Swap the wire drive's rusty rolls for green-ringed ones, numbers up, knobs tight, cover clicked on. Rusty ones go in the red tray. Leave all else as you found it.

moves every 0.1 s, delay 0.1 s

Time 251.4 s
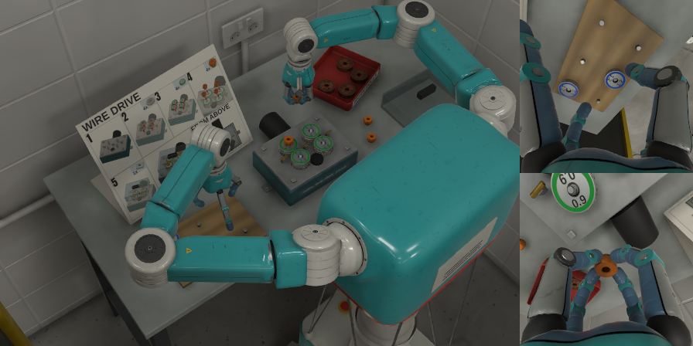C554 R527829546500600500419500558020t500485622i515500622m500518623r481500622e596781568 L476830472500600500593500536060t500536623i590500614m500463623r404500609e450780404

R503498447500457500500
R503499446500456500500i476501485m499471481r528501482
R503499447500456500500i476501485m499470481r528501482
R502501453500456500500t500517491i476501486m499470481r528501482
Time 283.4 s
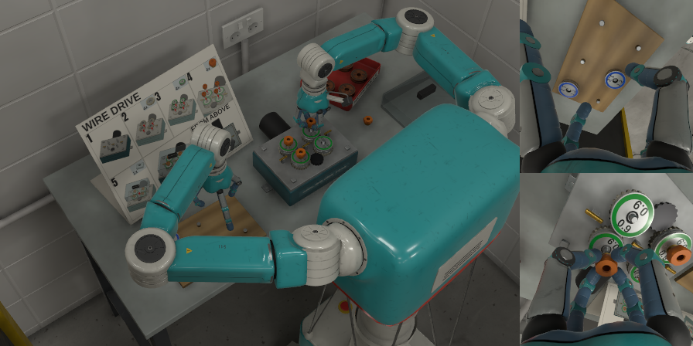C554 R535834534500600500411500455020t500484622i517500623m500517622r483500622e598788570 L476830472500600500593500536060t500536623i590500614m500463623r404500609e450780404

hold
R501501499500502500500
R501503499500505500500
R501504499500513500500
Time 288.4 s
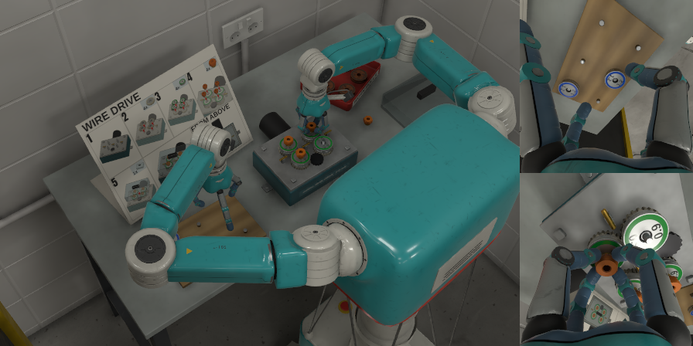C554 R535838534500600500438500421024t500482622i519500624m500519623r482500623e598794569 L476830472500600500593500536060t500536623i590500614m500463623r404500609e450780404

R500500499500461500500t500497500i503500499m500503499r497500499
R501499499500448500500t500497500m500503500r496500500
R501498499501442501500i502500500
R501498499500441501500i503500500m500502500r497500500
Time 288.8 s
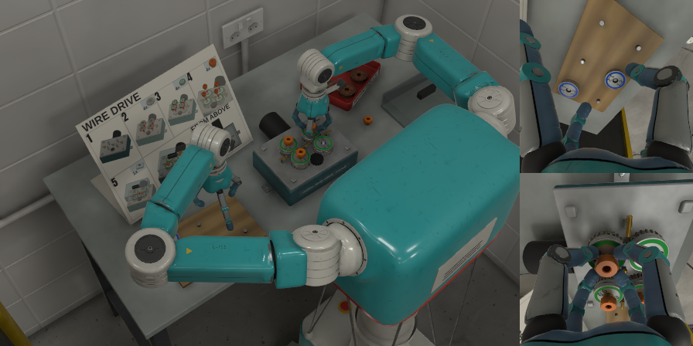C554 R535838534500600500503500400030t500478622i521500623m500522622r478500623e598793569 L476830472500600500593500536060t500536623i590500614m500463623r404500609e450780404

R501499499500441500500t500498500i503500500m500502500
R501499499500441500500t500498500m500502500r498500500
R501498499500441500500t500498501m500502501
R501498500500441500500
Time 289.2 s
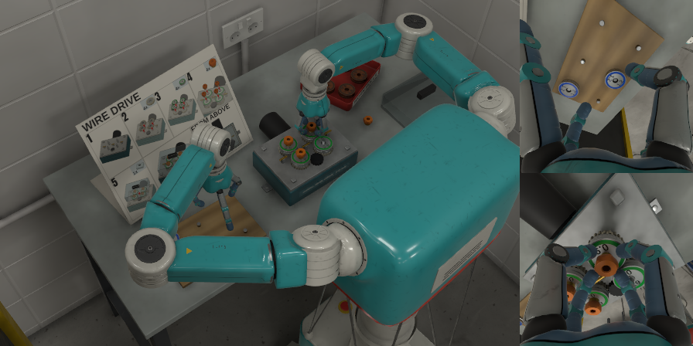C554 R535838533500600499578500437034t500476622i524500623m500524623r476500623e598791570 L476830472500600500593500536060t500536623i590500614m500463623r404500609e450780404

R500498500500441501500
R500499499500441501500
R501499499501441501500
R501498499501440500500
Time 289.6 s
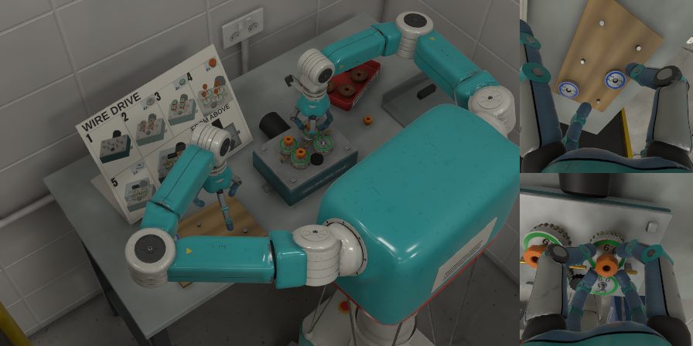C554 R535838533500600500598500519036t500476623i524500623m500525623r476500623e598791570 L476830472500600500593500536060t500536623i590500614m500463623r404500609e450780404

R501498500500440500500
R500498499500441500500
R500499500500441500500
R501499499500441500500
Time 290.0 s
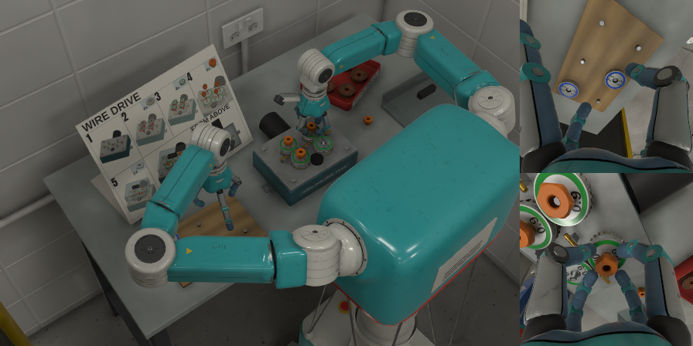C554 R535838534500600500548500588036t500476623i524500623m500525623r476500623e598790570 L476830472500600500593500536060t500536623i590500614m500463623r404500609e450780404

R501499499500441500500
R501498499500441500500
R500498500500442500500
R500498500500441500500
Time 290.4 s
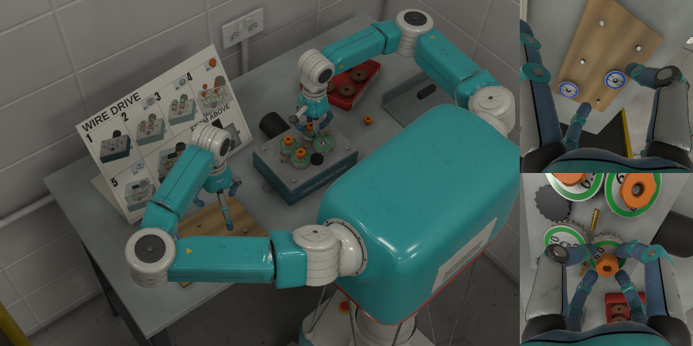C554 R535838533500600500465500593036t500476623i524500623m500525623r476500623e598789570 L476830472500600500593500536060t500536623i590500614m500463623r404500609e450780404

R501499500500441500500
R501499499500441500500
R500498499500441500500
R500498499500441501500
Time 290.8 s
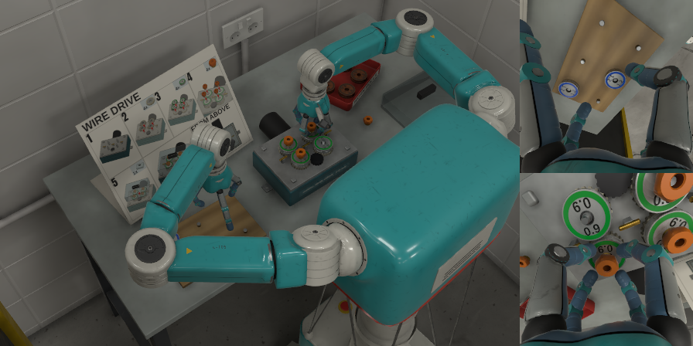C554 R535838534501600500406500533036t500476623i524500623m500525623r476500623e598788570 L476830472500600500593500536060t500536623i590500614m500463623r404500609e450780404

R500498499500441501500
R501499499500445500500
R501499499500465500500
R501499499500486500500
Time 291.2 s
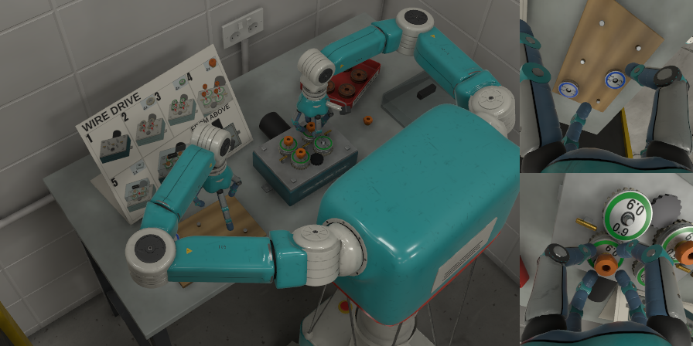C554 R535838533500600500408500462036t500476623i524500623m500525623r476500623e598788570 L476830472500600500593500536060t500536623i590500614m500463623r404500609e450780404

hold
R500498500
hold
Rt500504500i497500500m500495500r503500500
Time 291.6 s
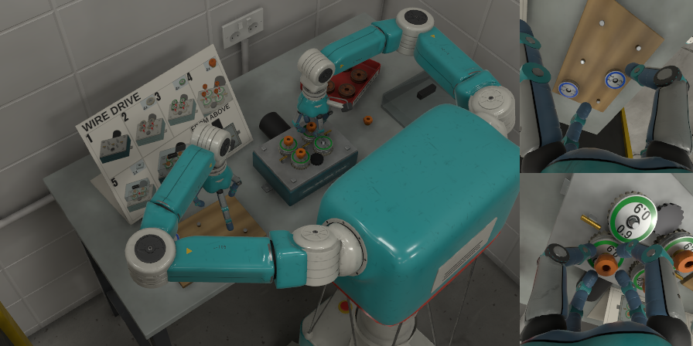C554 R535838534500600500409500459036t500476623i524500623m500525623r476500623e598788570 L476830472500600500593500536060t500536623i590500614m500463623r404500609e450780404

R501499499500502500500t500505500i496500500r504500500
R501499499500504500500t500505500i496500500m500494500
R501499499500512500500t500505500i496500500m500494500r504500500
R501499499500523500500t500505500i496500500m500494500r504500500
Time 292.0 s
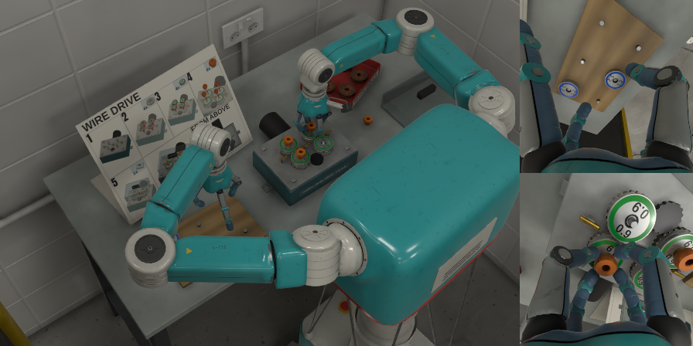C554 R535838533500600500406500467024t500481623i520500623m500519624r480500623e598788570 L476830472500600500593500536060t500536623i590500614m500463623r404500609e450780404

R500498500500539500500t500500499i496500501m500499500r504500501
R500499500500551500500t500499499i496500500r499500500
R501499499500557500500t500506498i495500498m500492497r505500498
R501499499500558500500t500515494i484500491m500480490r517500491
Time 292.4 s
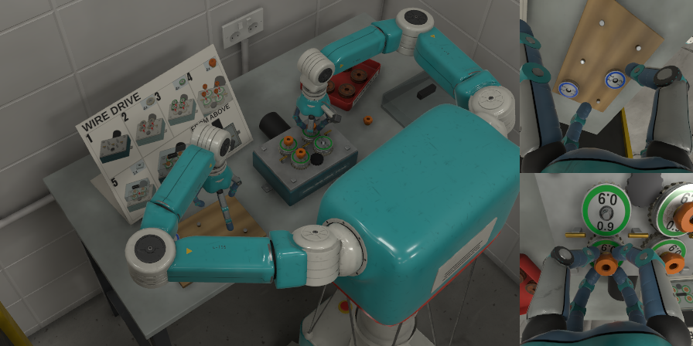C554 R535838533500600500406500534024t500481623i518500624m500518624r480500623e598788570 L476830472500600500593500536060t500536623i590500614m500463623r404500609e450780404

R501499500500560500500t500518491i478500486m500474485r524500486
R501499500500559500500r522500487
R501498499500559500500i479500488
R501498499500559500500t500518490i477500486m500472483r524500486
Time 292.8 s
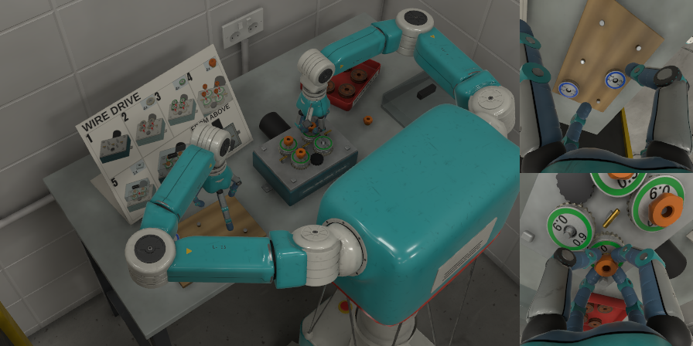C554 R535838533500600500465500594020t500483623i516500622m500517624r482500622e598789570 L476830472500600500593500536060t500536623i590500614m500463623r404500609e450780404

R501498499500560500500t500520488i474500483m500470480r527500483
R501498499500559500500t500521488i473500482m500469479r528500482
R501498499500559500500t500522487i471500481m500468478r529500481
R501498499499559500500
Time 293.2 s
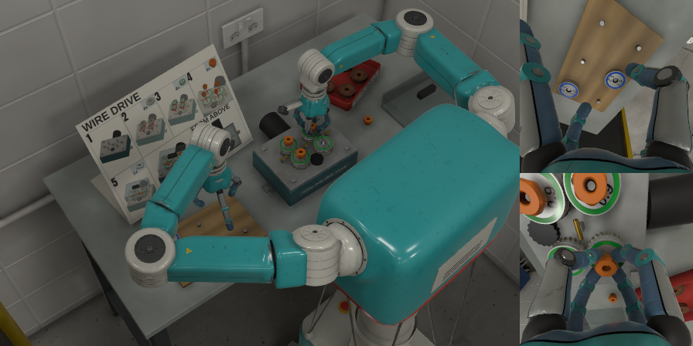C554 R535838534500600500550500587020t500484623i516500622m500517623r483500622e598789570 L476830472500600500593500536060t500536623i590500614m500463623r404500609e450780404

R501498499499559500500
R501498499500560500500
R501498499500559500500e499505499
R501498499500559500500
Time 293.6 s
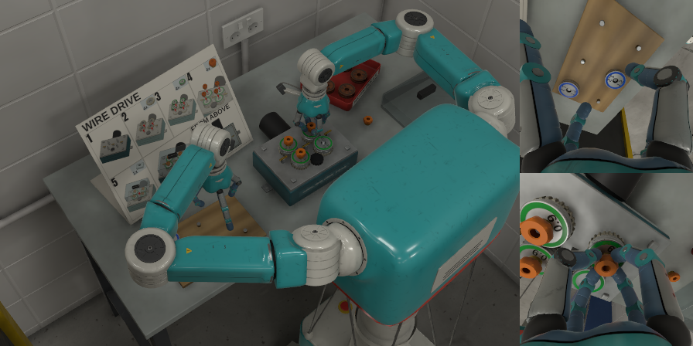C554 R535838534500600500598500517020t500484623i516500622m500517623r483500622e598790570 L476830472500600500593500536060t500536623i590500614m500463623r404500609e450780404

R501498499500559500500
R501498498500559500500
R501498498500558500500
R501498499500559500500
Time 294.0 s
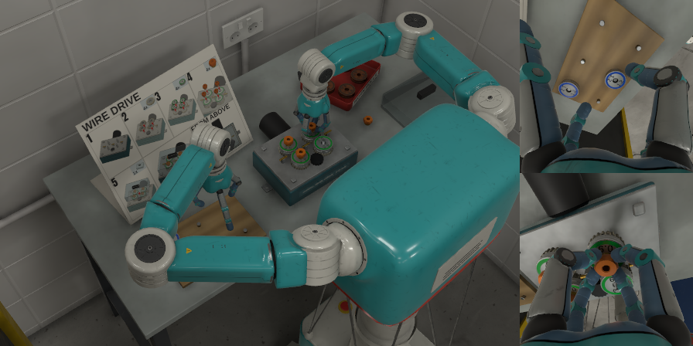C554 R535838534500600500577500436020t500484623i516500622m500517623r483500622e598791570 L476830472500600500593500536060t500536623i590500614m500463623r404500609e450780404

R501498499500559500500
R500498499500560500500
R500498499500559500500
R500498499500559500500
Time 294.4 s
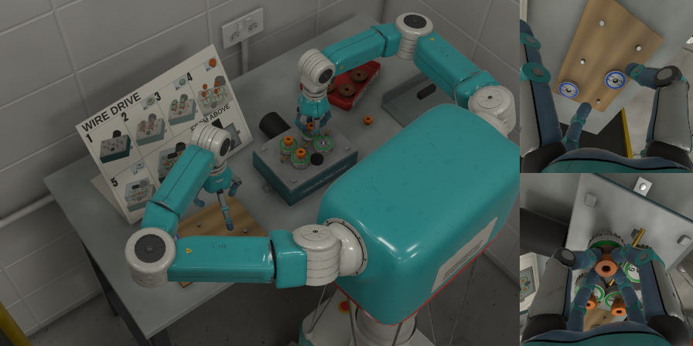C554 R535838534500600500501500400020t500484623i516500622m500517623r483500622e598792570 L476830472500600500593500536060t500536623i590500614m500463623r404500609e450780404

R500498499500560500500
R500498499500555500500
R500498499500535500500
hold
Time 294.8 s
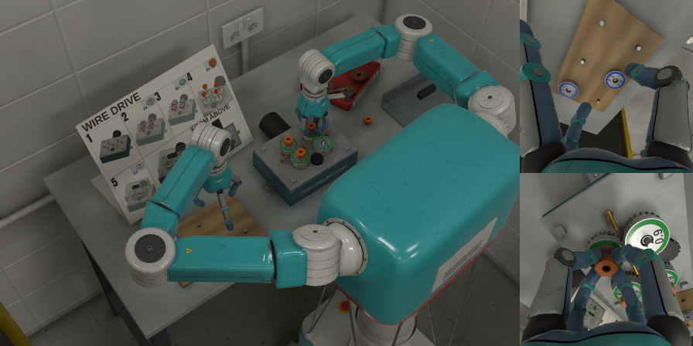C554 R535838534500600500434500425020t500484623i516500622m500517623r483500622e598793569 L476830472500600500593500536060t500536623i590500614m500463623r404500609e450780404

hold
hold
Rt500512495i484500492m500482491r516500493
R500498499500497500500t500501500i499500500m500499500r501500500
R500498499500488500500t500499500i501500500m500501500r499500500
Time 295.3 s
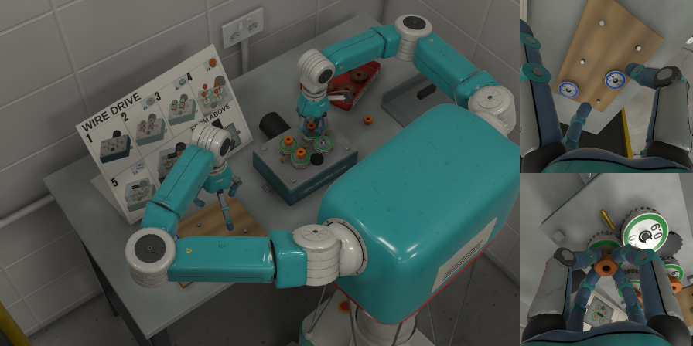C554 R535838533500600500434500425022t500482624i517500623m500517624r482500623e598793569 L476830472500600500593500536060t500536623i590500614m500463623r404500609e450780404

R500499499500476500500t500498499i502500499m500503499r498500499
R501499500500461500500t500497499i503500499m500503499r497500499
R501499500500448500500t500495500i505500500m500507500r494500500
R501499499500442500500t500495500i506500500
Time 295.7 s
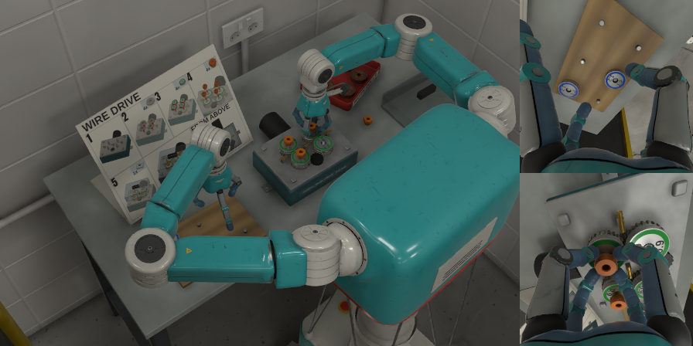C554 R535838534500600500482500402030t500478623i521500622m500521623r478500622e598792569 L476830472500600500593500536060t500536623i590500614m500463623r404500609e450780404

R501499499500442500500t500497500i504500501m500504500r497500501
R501498500500441501500m500501500
R501498500500441501500
R500499500500441500500
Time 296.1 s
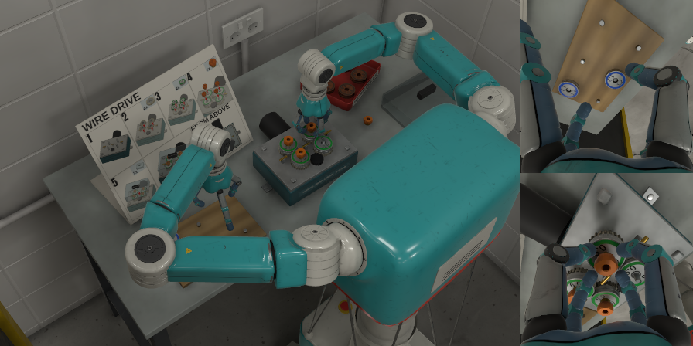C554 R535838534500600500563500422036t500475623i525500623m500525623r475500623e598791570 L476830472500600500593500536060t500536623i590500614m500463623r404500609e450780404

R500499499500441500500
R500499499500441500500
R501498500500442501500
R501498500500442501500
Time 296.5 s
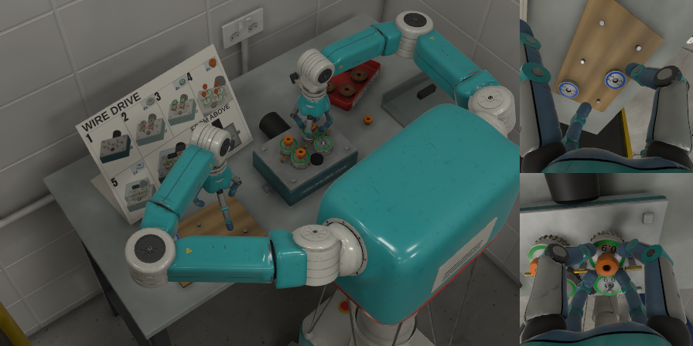C554 R535838534500600499600500498036t500475623i525500623m500525623r475500623e598790570 L476830472500600500593500536060t500536623i590500614m500463623r404500609e450780404

R501498499501441500500
R501499499501441500500
R500499499500441500500
R501499500500442500500
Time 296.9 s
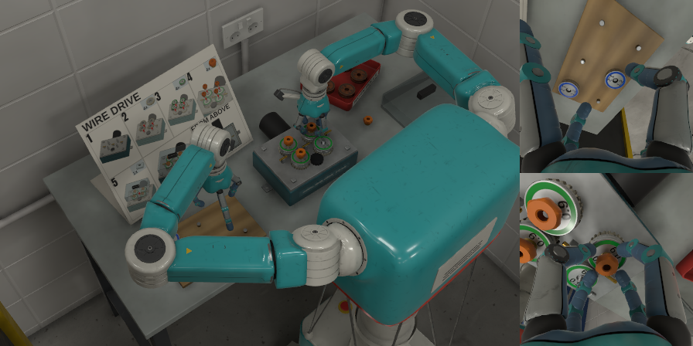C554 R535838534500600500566500576036t500475623i525500623m500525623r475500623e598789570 L476830472500600500593500536060t500536623i590500614m500463623r404500609e450780404

R501499499500442500500
R501498499500441500500
R500498499500440500500
R500499500500440500500
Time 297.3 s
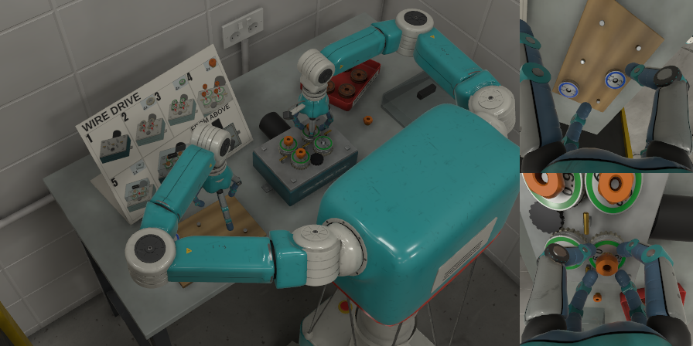C554 R535838533500600500485500599036t500475623i525500623m500525623r475500623e598789570 L476830472500600500593500536060t500536623i590500614m500463623r404500609e450780404

R500499500500441500500
R501498499500441500500
R501498499500442500500
R500499499500441500500
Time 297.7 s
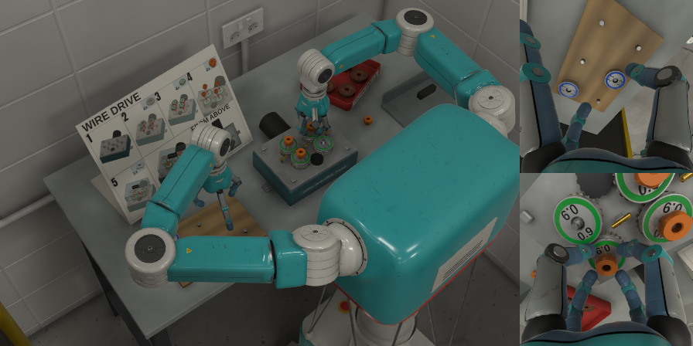C554 R535838533501600500415500552036t500475623i525500623m500525623r475500623e598788570 L476830472500600500593500536060t500536623i590500614m500463623r404500609e450780404

R500499500500441500500
R500498499500441501500
R501498499500445501500
R501499499500465500500
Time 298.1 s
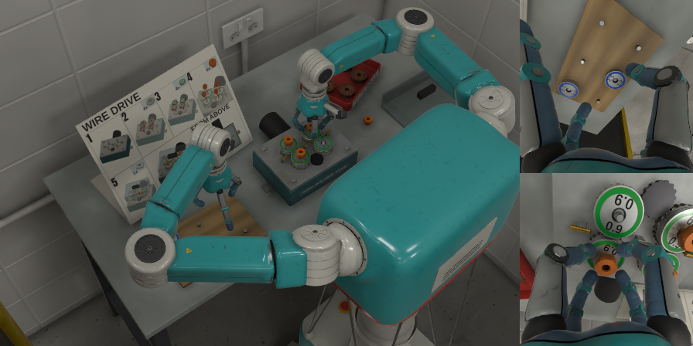C554 R535838533500600500404500470036t500475623i525500623m500525623r475500623e598788570 L476830472500600500593500536060t500536623i590500614m500463623r404500609e450780404

R501499500500487500500
hold
hold
R500499499500501500500t500504500i495500500m500495500r505500500
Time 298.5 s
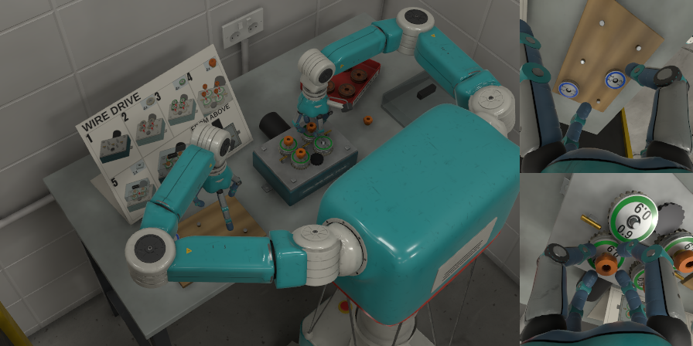C554 R535838534500600500409500460036t500475623i525500623m500525623r475500623e599788570 L476830472500600500593500536060t500536623i590500614m500463623r404500609e450780404

R500499499500504500500t500505500i494500500m500494500
R501499499500512500500t500505500i494500500m500494500r506500500
R501498499500523500500t500505500i494500500m500494500r506500500
R501498500500539500500t500505500i494500500m500494500r506500500
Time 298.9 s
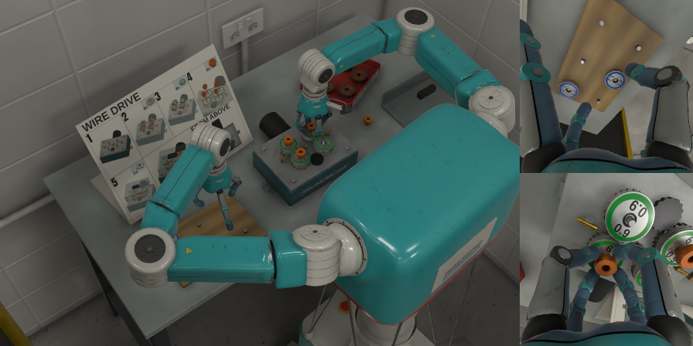C554 R535838534500600500403500477025t500481623i519500624m500519624r480500624e598788570 L476830472500600500593500536060t500536623i590500614m500463623r404500609e450780404

R500498499500552499500t500501500i498500499m500497499r503500499
R500499499500557499500t500509495i486500492m500486492r514500492
R501499499500559500500t500517490i475500484m500475484r525500484
R501499500500559500500t500522486i469500479m500469478r532500478
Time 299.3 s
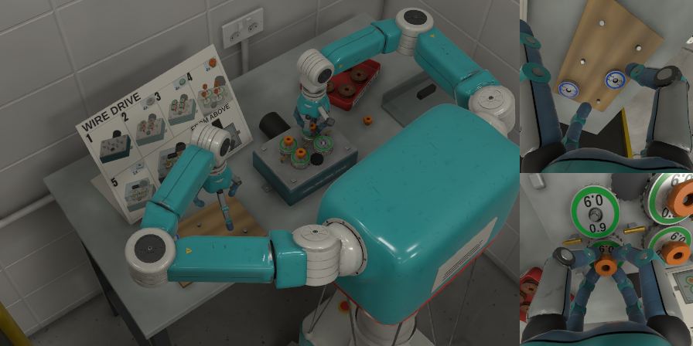C554 R535838534500600500416500554021t500483623i517500623m500517623r482500623e598788570 L476830472500600500593500536060t500536623i590500614m500463623r404500609e450780404

R501498499500559500500t500521487i470500480m500470479
R501498499500559500500m500470480r530500480
R501498499500559500500t500520488
R501497499500559500500
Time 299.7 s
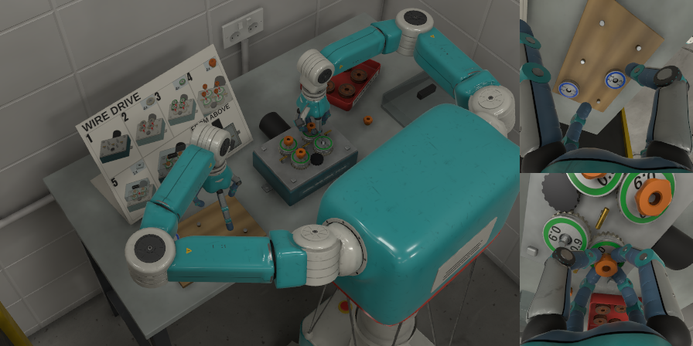C554 R535838534500600500487500599020t500483622i516500623m500517623r483500623e598789570 L476830472500600500593500536060t500536623i590500614m500463623r404500609e450780404

R501498499500559500500
R501498499500559500500e500505500
R501498499500559500500
R501498499500559500500
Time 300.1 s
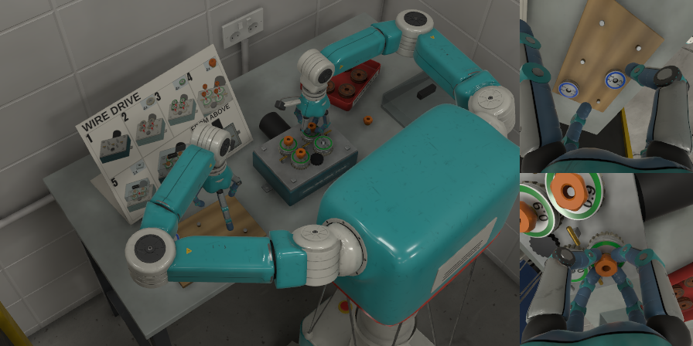C554 R535838534500600500567500574020t500483622i516500623m500517623r483500623e598790570 L476830472500600500593500536060t500536623i590500614m500463623r404500609e450780404

R501497499500559500500
R501498499500560500500
R501498499500559500500
R501498499500558500500
